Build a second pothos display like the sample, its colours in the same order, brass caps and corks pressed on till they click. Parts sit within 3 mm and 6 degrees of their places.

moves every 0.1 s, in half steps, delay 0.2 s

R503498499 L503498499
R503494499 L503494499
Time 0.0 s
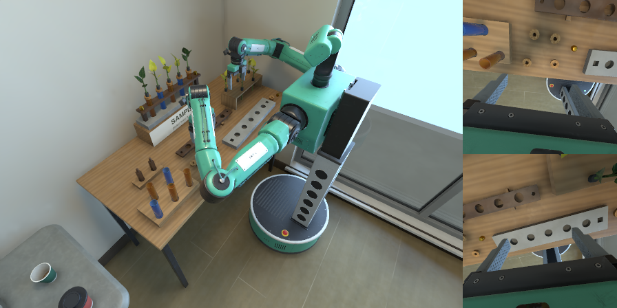C548 R510690550501600500563500578110e573666612 L471691448500600499564500577110e490666363

R503482499e498486499 L503482499e500480500
R504468500e500470500 L504468500e500464500
R504454500e500458500 L504454500e500450500
R504446500e498452499 L504444500e501442498
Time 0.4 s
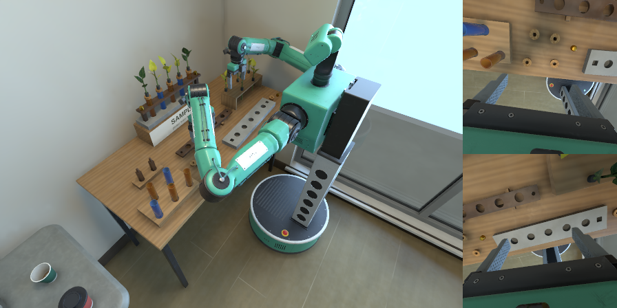C548 R510686550501600500563500578110e572663611 L471688448500600499564500577110e490662363

R503442499e497448498 L503442499e503438499
R503456499e498460499 L503456499e501452498
R503460499e498462499 L503460499e500456500
R502456501e500458500 L503456499e500452500
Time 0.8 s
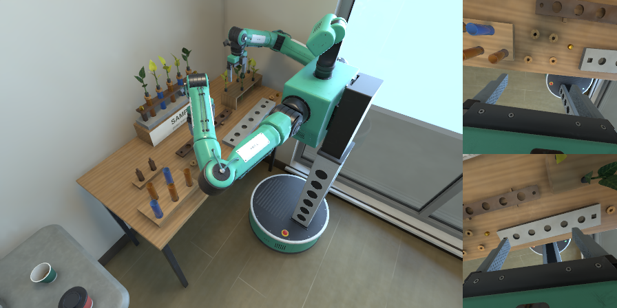C548 R510676550501600500563500578110e572653611 L471677448500600499564500577110e490651363

R503454502e500456500 L504452500e500450500
R504456500e500460500 L506454499e500452500
R504454500e498456499 L504452500e500450500
R503456499e498458499 L503454499e500452500
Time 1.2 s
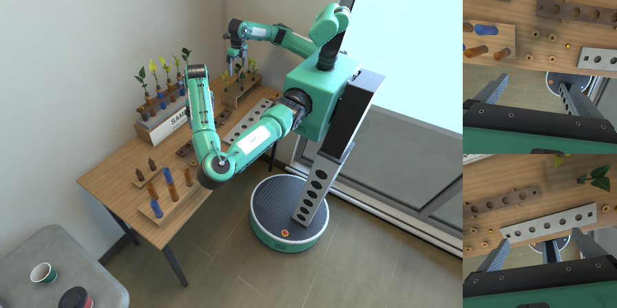C548 R510667550501600500563500578110e572643611 L471668448500600499564500577110e490642363

R503466499e500464500 L503466499e498462499
R503480499e498476499 L504480500
L504494500
R504498500
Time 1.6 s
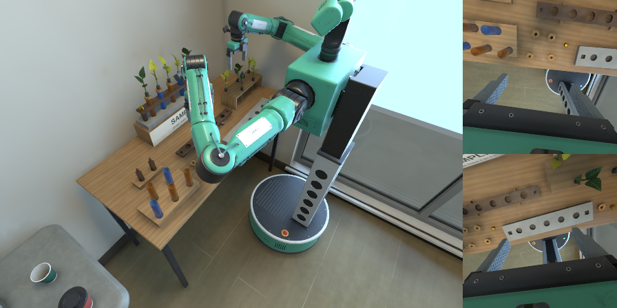C548 R510660550501600500563500578110e572636611 L471661448500600499564500577110e490635363

hold
hold
hold
B500502501
B499508503
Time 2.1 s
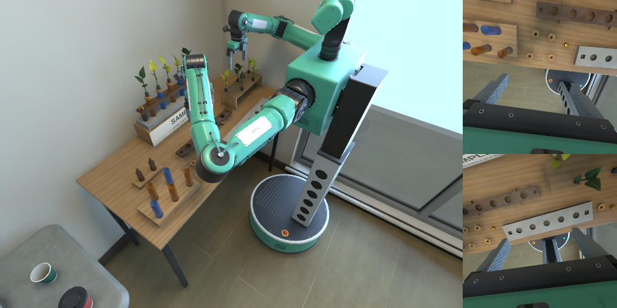C548 R510660550501600500563500578110e573636612 L471661448500600499564500577110e490635363

B498517507
B497526511
B496533514
B495541517
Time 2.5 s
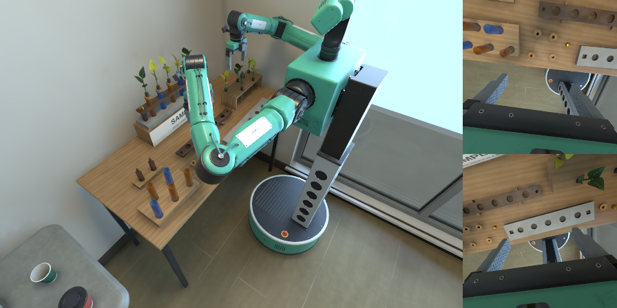C548 R507660546501600500562500579110e566636605 L469661443500600499563501578110e488636355

B495548520
B494553522
B493558524
B492563526
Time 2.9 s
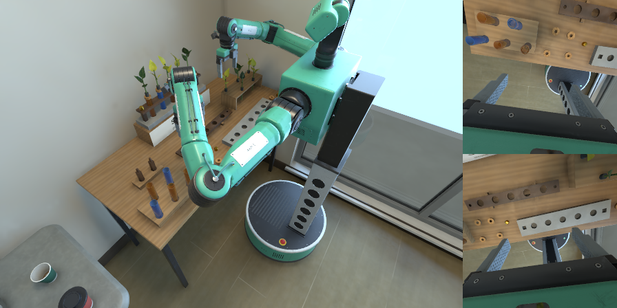C548 R494660524501600500558500582110e549636586 L461661420500600499558501581110e485636332

B492566527
B491567528
B491568529
B491568528
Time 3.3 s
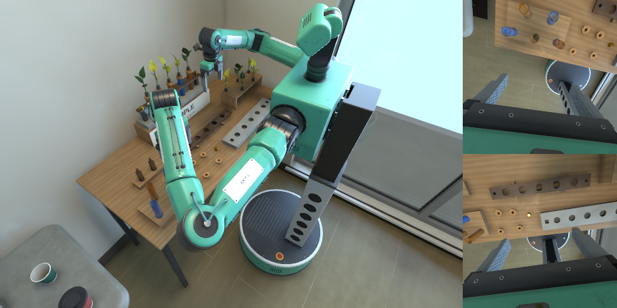C548 R476660492501600500551499586110e526636558 L451661386500600499552500585110e482636299

B492566527
B492563527
B493560526
B493556523
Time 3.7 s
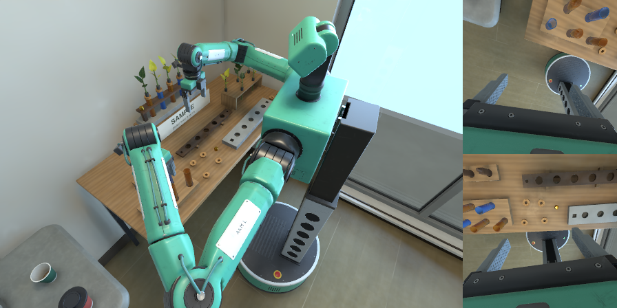C548 R461660456501600500544499590110e505636527 L445661349500600499545500589110e482635266

B494550520
B495543518
B496536515
B497528512
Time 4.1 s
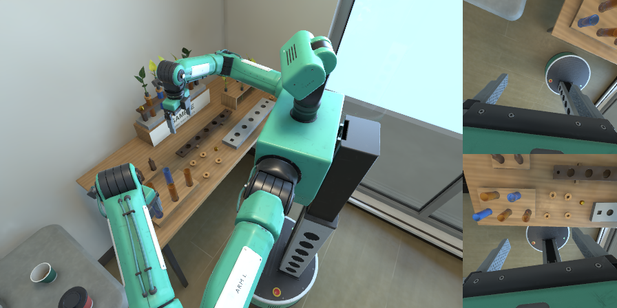C548 R450660427501600500538499593110e491636502 L441661318501600500539500592110e484635240

B498519508
B499510505
hold
hold
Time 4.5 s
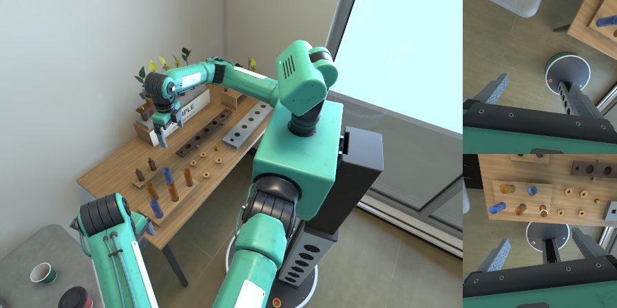C548 R446660413501600500535499594110e485636492 L440661304501600500536500593110e486634229

hold
hold
hold
hold
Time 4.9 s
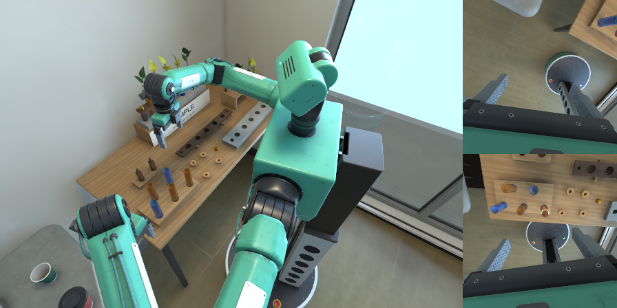C548 R446660414501600500535500594110e485636491 L441661305501600499536501593110e486635229

hold
hold
hold
hold
